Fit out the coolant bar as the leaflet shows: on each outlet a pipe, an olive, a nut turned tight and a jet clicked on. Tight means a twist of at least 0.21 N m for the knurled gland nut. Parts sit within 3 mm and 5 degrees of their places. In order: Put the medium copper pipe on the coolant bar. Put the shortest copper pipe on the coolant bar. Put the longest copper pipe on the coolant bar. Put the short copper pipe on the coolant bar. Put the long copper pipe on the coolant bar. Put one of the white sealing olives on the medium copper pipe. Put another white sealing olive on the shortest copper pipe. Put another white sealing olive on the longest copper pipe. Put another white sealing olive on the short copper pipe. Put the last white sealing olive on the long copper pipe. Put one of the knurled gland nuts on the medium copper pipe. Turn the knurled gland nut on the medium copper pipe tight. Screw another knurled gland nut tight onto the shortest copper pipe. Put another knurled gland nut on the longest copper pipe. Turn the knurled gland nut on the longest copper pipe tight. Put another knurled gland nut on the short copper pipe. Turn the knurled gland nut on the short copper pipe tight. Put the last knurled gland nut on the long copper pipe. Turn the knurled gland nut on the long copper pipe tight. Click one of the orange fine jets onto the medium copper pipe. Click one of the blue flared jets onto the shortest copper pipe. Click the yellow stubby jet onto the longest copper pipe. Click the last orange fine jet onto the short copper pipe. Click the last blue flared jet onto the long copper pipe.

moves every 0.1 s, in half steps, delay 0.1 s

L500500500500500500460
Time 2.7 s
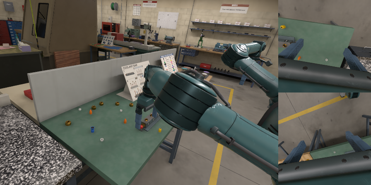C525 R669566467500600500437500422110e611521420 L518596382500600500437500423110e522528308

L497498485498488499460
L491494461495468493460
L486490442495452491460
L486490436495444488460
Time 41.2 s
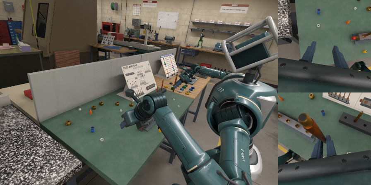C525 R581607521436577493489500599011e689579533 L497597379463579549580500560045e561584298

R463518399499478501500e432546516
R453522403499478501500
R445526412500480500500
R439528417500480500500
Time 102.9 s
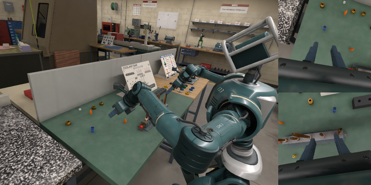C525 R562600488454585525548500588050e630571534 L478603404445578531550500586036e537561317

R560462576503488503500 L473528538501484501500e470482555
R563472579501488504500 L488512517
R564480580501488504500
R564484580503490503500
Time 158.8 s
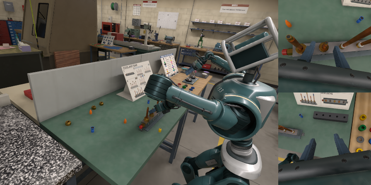C525 R608583548440579514523500597050e708569523 L537623455455572553576500565050e523548372

L459420501499482499500e519452471
L429458510499480499500e509480483
L409494518499478499500e499504501
L403524527497476497500e491522523
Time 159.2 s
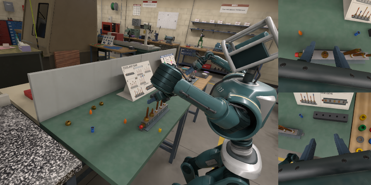C525 R608583548440579514523500597050e708568523 L529607455449573546567500574050e526538367

L406538533499476499500e490528538
L412544535499476499500e489532547
L413546537499476499500e492534552
L415550538499478499500e495538558
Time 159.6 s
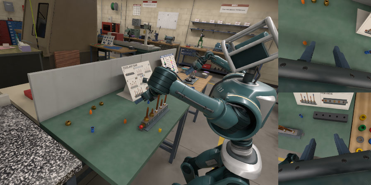C525 R608583549440579514523500597050e708569523 L509614461443574535553500585050e524544374

L417552541499478499500e498544561
L417550541500478500500e502548565
L419550540500478500500e506552567
L420550541500480497500e510556565
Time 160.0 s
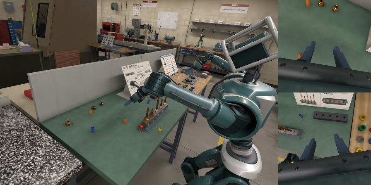C525 R608583549440579514523500597050e708568523 L491624470439576524538500593050e524553387

L424548540500482497500
L434542533500486500500
L450532526501490501500
L473518515
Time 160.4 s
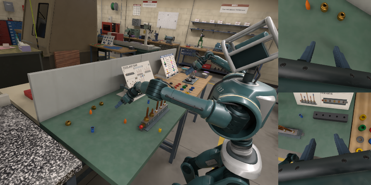C525 R608583549440579514523500597050e708569523 L475634477438577516525500597050e526565400

hold
L501500501500500500500
L500500500
hold
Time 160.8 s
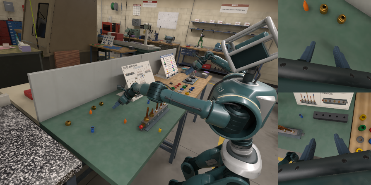C525 R608583548440579514523500597050e708568523 L471637479438577515523500597050e528568403

B502500500
B510500500
B524500500
B539500500
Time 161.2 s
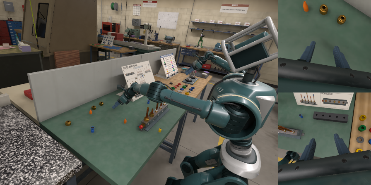C525 R607582549440579514523500597050e707569524 L471636480437577515523500597050e527568404

B550500500
B553500500
B547499500
B535499500
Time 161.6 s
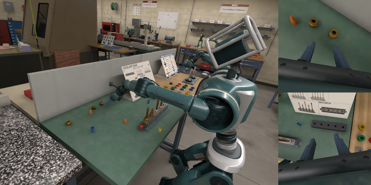C525 R591583560440579514523500597050e691569534 L454637490438577515523500597050e511568415

B519500500
hold
hold
hold
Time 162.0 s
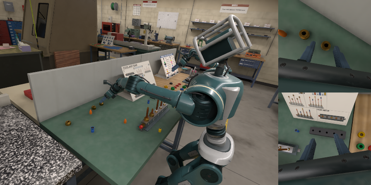C525 R582583566440579514523500597050e683569540 L446637496438577515523500597050e502568420

hold
hold
hold
hold
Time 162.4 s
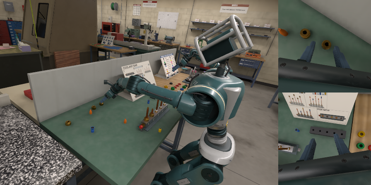C525 R583583565440579514523500597050e683569539 L446637496438577515523500597050e503568420

hold
L491518508
L483536517
L481546518500502500500
L484540513
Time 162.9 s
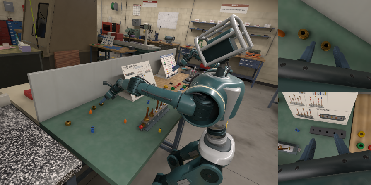C525 R583583565440579514523500597050e683569539 L444640497438577515523500597050e504572423

L490524504
hold
hold
hold
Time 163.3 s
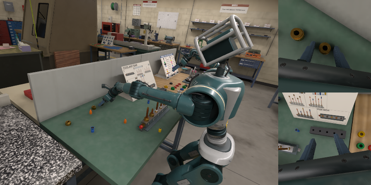C525 R583583565440579514523500597050e683568539 L442646499438577515524500597050e506578426

hold
hold
hold
L501500501
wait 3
L500500500500500500460
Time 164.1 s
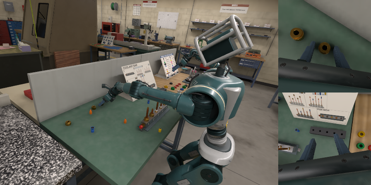C525 R583583565440579514523500597050e683568539 L442646499438577515524500597050e506578426

L500500500500500500460
L500500500500500500460
L500500500500500500463
hold
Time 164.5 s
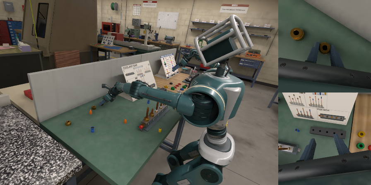C525 R583583565440579514523500597050e683568539 L442646499438577515524500597029e506578426

hold
L506486497
L516458493
L531434486
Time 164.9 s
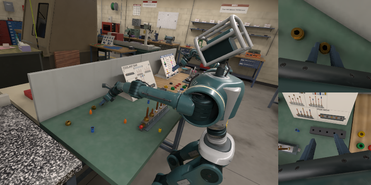C525 R583583565440579514523500597050e683569539 L443644499437576515524500597028e506577425

L553428477
L568430470
L575432466
L570440468
